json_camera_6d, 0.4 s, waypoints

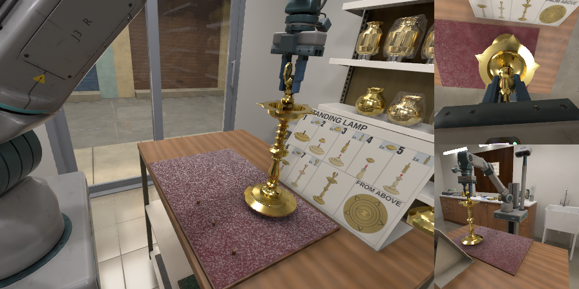R 179 -143 539, -6 92 39, 62 34 -71, 26. Camera 447, 6 -92 -40
{"arm": {"position": [0.179, -0.143, 0.539], "rotation": [0.782, -0.205, 0.589, 0.621, 0.340, -0.706], "gripper": 0.026}}

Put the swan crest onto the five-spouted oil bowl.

{"arm": {"position": [0.179, -0.141, 0.541], "rotation": [0.845, -0.168, 0.508, 0.532, 0.361, -0.766], "gripper": 0.000}}
